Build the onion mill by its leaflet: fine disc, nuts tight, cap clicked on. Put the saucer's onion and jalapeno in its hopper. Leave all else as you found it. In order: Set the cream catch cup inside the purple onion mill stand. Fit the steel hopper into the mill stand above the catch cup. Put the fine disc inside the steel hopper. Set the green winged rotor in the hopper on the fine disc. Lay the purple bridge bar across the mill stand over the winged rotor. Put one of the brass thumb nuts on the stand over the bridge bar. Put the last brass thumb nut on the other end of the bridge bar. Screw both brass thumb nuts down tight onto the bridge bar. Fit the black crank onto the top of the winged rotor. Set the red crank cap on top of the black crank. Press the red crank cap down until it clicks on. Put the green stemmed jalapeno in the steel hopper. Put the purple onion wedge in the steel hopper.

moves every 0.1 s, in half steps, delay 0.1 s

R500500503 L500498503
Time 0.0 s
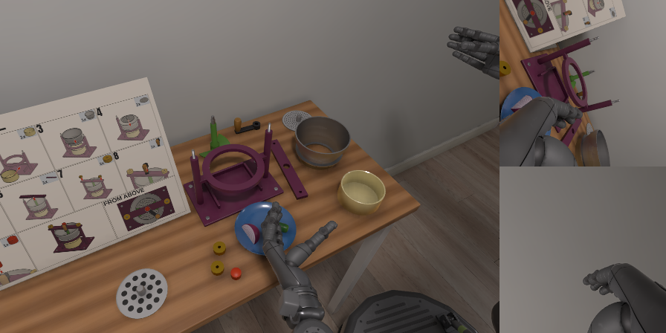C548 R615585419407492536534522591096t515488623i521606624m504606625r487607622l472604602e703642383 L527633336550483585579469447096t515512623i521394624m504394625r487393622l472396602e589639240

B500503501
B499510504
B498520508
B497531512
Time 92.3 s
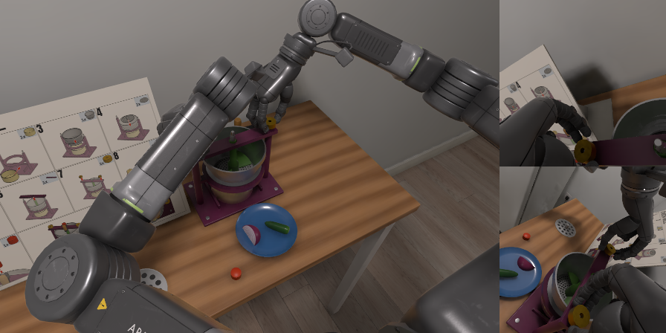C548 R514619388500600500418500442022t515528625i524565626m506564625r490541562l479540556e602592382 L474620367500600500580500440029t515475624i523431625m506431625r490460565l479461558e454598289

R503502500500584500500t500505499i500497499m500498499r500499503l500499503 L502496499500584500500i500504500m500504500r500500501
R503502498500608500500t500509498i499495499m500496499r500500501l500500501 L500498497500608500500i500504500m500504500
R503502498500614500500t500511497i499493498m500494498r500500497l501500498 L502498496502612499500t500497500i500499500m500501500
R502502499500614500500r500500497 L502498499502614499500t501490498i500502499m500502499r500500498l500500498
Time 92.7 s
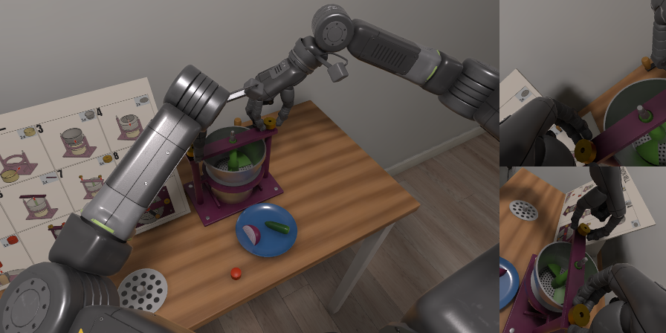C548 R514619388500600500400500491020t515529625i524565625m506564625r490541564l478539558e610592383 L474620367500600499539499408026t515477624i523435625m506436625r490460566l479461560e450598281

R502502499500614500500t501510497r500500497l501501498 L502498499502616499500t501484497i499505499m500505498r500500497e485488468
R502500499501616502500r500500497l501501498 L501496502502616499500t501485496i499506498m500506497r500500497l501500497
R502500499501618502500t501511497l500500498 L501496502502614499500t501485496i499506498m499507497r500500497
R502500499501620502500t501513497i499494499m500494498r500501497l500500498 L501496502502618499500i499507498r500500497l501499497
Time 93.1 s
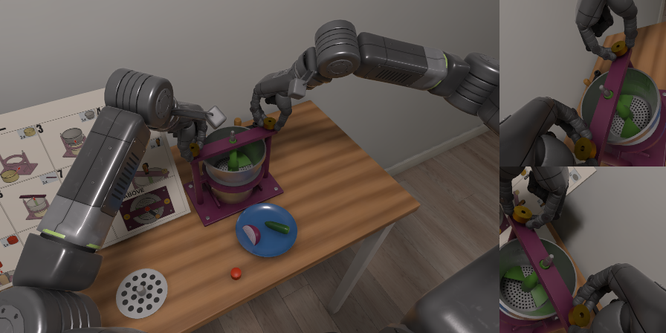C548 R514619388500600500421500561020t515529624i524564625m506564625r490541560l479540555e611590384 L474620366500600499466499406020t516472624i523436624m506436624r490460563l479461557e447597274

R503500500500622500500t502514496i499493498l500500498 L501496502502620499500t500485496m500507498r500500497
R503500500500614500500t501510498i499495499m500496499r500500499e407474477 L501496502502614499500t500490498i500505499m500505499l500500499e531478578
R503502500502574499500t500503500i500499500m500499500r500499501l500500501e442466485 L504496502502574499500t500497500i500502500m500501500r500500501l500501501
R504502502502520499500t500499500i500501500m500501500e489464499 L503496500501520502500t499501500i499500500m500499500
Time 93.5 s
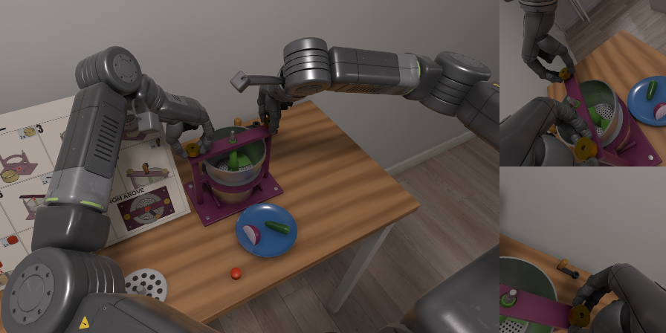C548 R513619388499600499484500599020t514528625i524564625m506564625r490541558l479540553e596588381 L474620367501600500411500454020t517472624i524435625m506437625r490460560l479460555e451596285

R506502501502454499500i500502500m500502500e542478515 L504496499500454503500t499501499i499499499m500498499
R504502499499406498500t501499500i500503500m500503500 L503498500498406501500t499501499r500500501l500500501
R504498499500382500500t500499500i500503500m500503500 L503498498500382500500m500499500
R504496499500380500500t500499499m500504500 L503496498500382500500
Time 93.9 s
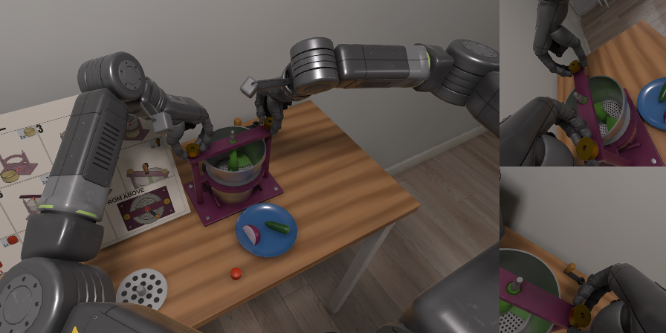C548 R514620388500600500463500593024t515526625i524566625m506565625r490540559l478540554e600583382 L474620367500600500424499435024t517474624i523434624m506435624r490460562l479461556e449596281

R504496499501384502500r500500501 L506496498500386500500t500499500
R503498498500386503500t500499500i500501500r500500503l500500502 L504498499500388500500
R502498499500390503500r500500502 L503498500502390499500
R501498494498390501500r500500502 L503498500502392499500t500498500
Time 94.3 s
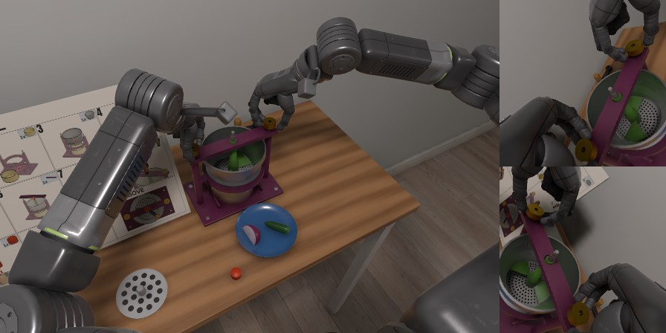C548 R514620389501600501406501533031t515524624i523573626m506569625r490540561l478540555e613586384 L474620367500600499499499400025t516475624i523434624m506435624r490460562l479461556e446595273

R500496490498390501500i501494499l501500501 L503496500500392500500
R500496484497384500500i501492499 L503496498500388500500t501496500
R503496478496386501500t500504500i503493499m500498500r500500504l501499504 L502496496498392501500t500499500i501498501m500501501r500500504l500500503
R503496472496420501500t500506500i505488499m500496500l500499503 L503496495498428501500t500499500i501501501m500502501
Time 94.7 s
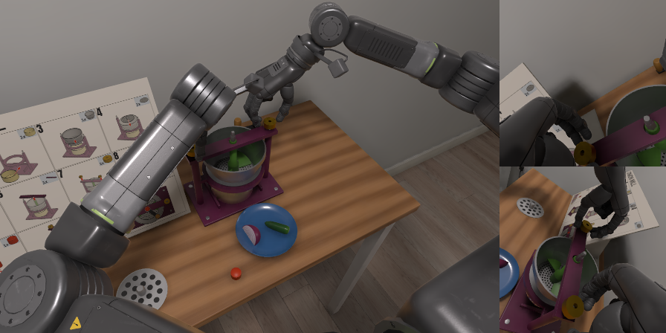C548 R513620392500600502406501466033t515524625i518576626m506569625r490540562l479540557e610589384 L474620367501600500564500423027t515477624i523434624m506435624r490460563l479461557e449595281

R507496467494466499500m501496500 L504496492498474501500t500499500
R511496463496526498500t500501499i507494499m501500500 L505496491498536501500t501499500i500504500
R515498465495572497500t501506499i507497499m501498500e553496509 L505496491498582501500t501494499i499500500m500501499r500500499
R515498468496596498500t501512497i506494498m500495498r500500497l501501498e557490508 L504496492500606500500t501488497i499502499m500504498r500500497l500500498
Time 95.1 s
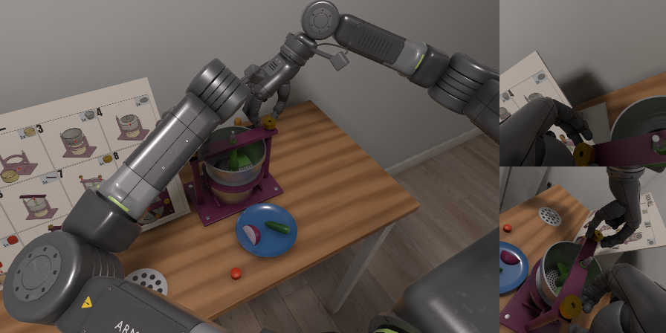C548 R512620392499600502411500454024t515530624i517572626m506565625r490540566l478539559e606590383 L474620368501600500574500433027t515478625i524435625m506437625r490460566l478461559e451595286

R509496473494602499500t502517495i506490498m500491497e537488504 L501496494500612500500t501483496i499504498m500506497l501500497
R501498479496602501500i504488498r500500497l501500497e508494501 L499496498502610499500t500485496m500508497r500500497
R496498483496602501500m500497499r500500497l500500498 L498496501502610499500i500505499m500510496r500500497l501499497e490494475
R494496487497606500500r500500497l500500498 L498496501502610499500r500500497
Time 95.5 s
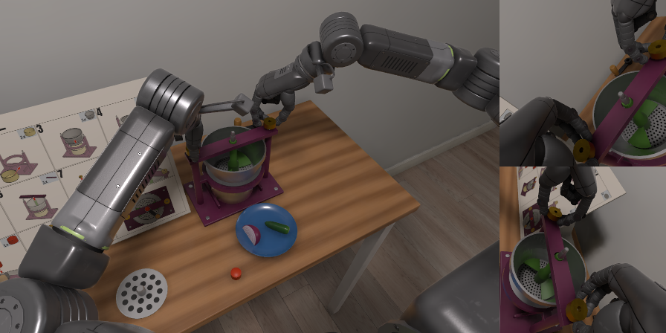C548 R515620389500600501404500528015t511536623i523573626m506559623r490540563l479540557e615588384 L475620366500600499505499400020t517472624i523437624m506436625r491460563l479461557e446595274

R493496488498610501500i500494498r500500497l500500498 L498496501502614499500r500500497l500500498
R493496491498614501500t506512496i500497499r500500497l500501498 L497496500502614499500t499485496i499503499r500500497l500500498
R492496493501620502500t507512496l500501498 L498496501500620497500
R491496495501620502500t508513496r500501498l500501498e396480476 L498496501502620499500m499508497r499499498l500499498
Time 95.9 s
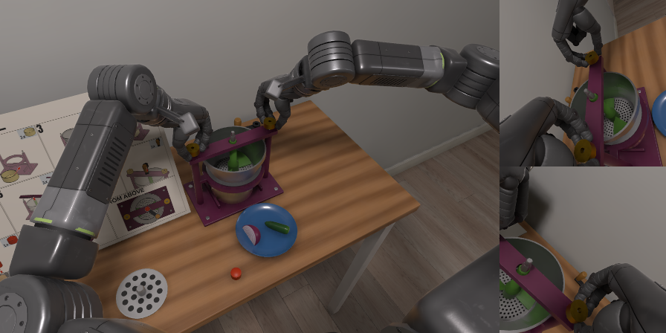C548 R515620388500600499447501585013t510536623i523569625m506559623r490540559l479540554e607585383 L475620366499600500436499423020t517473624i523438624m506437625r491460559l479460553e447595276

R492494496503584500500t509513496l500501498e424476479 L498496501502586499500
R492494499503542500500t510512496r499501498l500501498 L500496503500544500500
Ri500499500r499501499 Lt496486496m500508497r500499499l500499499
Rt511511497
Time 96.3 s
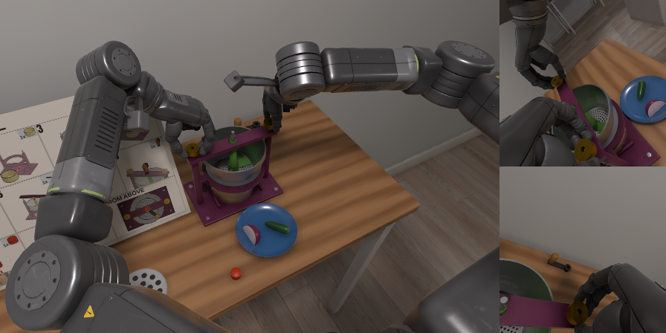C548 R515620388501600500492500600013t508535623i523568625m506559623r490541557l478542551e594582380 L474620366500600500408500461020t519472624i523437624m506438625r490459557l479459552e452594287

Rt512511497i499500500r500502499
R500500500500500500500 L500500500500500500500t494487496r500499499
hold
Rt511513496m500499500
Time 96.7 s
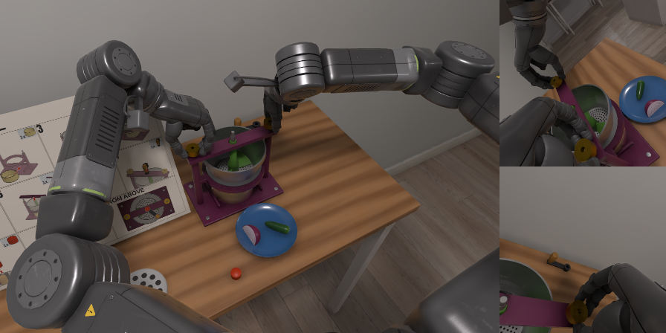C548 R516620387501600500492500600014t511535623i522569625m506558623r490543556l478542551e593582380 L474620366500600500408500462020t518472624i523437624m506437625r490458556l478458551e452594287

R495498504t508513496
R495498504t508512496 Lt496488497r500499500
R492498503t504506499i500499500 L500498503498498501500t498494499i500502500m500504499
R491496505500498503500t500499500i500501500 L498496504498496501500t501500500i500499500m500499500r500501500
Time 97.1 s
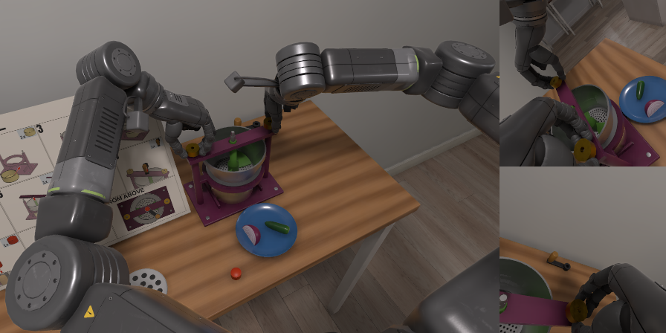C548 R516620387501600500492500600014t512534623i522569625m506558623r490543556l478542551e593583380 L474620366500600501408501462020t517472624i523437624m506437625r490458556l478458551e452594287

R488496504500468503500m500501500 L498496504498466501500t500501500r500501500
R492496503500424503500t502499500i500502500m500503500 L500498503498422501500t499501500i500498500m500498500
R494496499500390503500t503500500i500503500m500504500e590506523 L502500499500390500500t499501500m500498500
R499496496500380503500i500502500 L503498495500382500500
